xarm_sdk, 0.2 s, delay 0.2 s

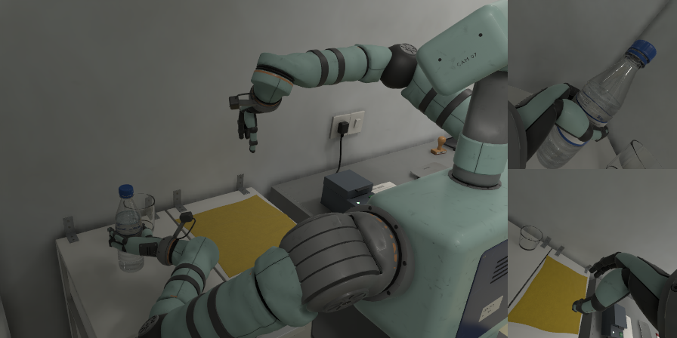R 477 71 319, 0 0 -100, 96 -29 0, 57, tips 13 5 105, 18 75 106, 4 74 105. L 591 320 95, 100 1 -7, 1 -100 0, 42, tips 13 -15 104, 17 -74 107, 3 -64 105. Camera -254 575 708, 72 -52 -46, -55 -83 7
right.set_servo_cartesian([477.4, 70.9, 319.3, 179.9, 0.1, 73.3])
right.set_gripper_position(604)
right.move_thumb(12.7, 4.7, 104.9)
right.move_index(17.7, 74.9, 105.6)
right.move_middle(3.5, 74.3, 105.2)
left.set_servo_cartesian([591.1, 320.5, 95.0, 178.2, -86.1, 2.6])
left.set_gripper_position(440)
left.move_thumb(12.8, -14.8, 103.8)
left.move_index(17.0, -74.3, 107.4)
left.move_middle(3.4, -63.8, 105.1)

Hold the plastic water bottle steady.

right.set_servo_cartesian([478.3, 70.5, 318.2, 179.9, 0.2, 71.8])
right.set_gripper_position(607)
right.move_thumb(12.8, 4.4, 104.8)
right.move_index(17.7, 75.1, 105.6)
right.move_middle(3.5, 74.9, 105.2)
left.set_servo_cartesian([591.3, 320.7, 96.5, 178.3, -86.0, 2.6])
left.set_gripper_position(272)
left.move_thumb(13.9, -36.6, 99.3)
left.move_index(17.1, -67.2, 107.7)
left.move_middle(3.4, -52.0, 101.1)
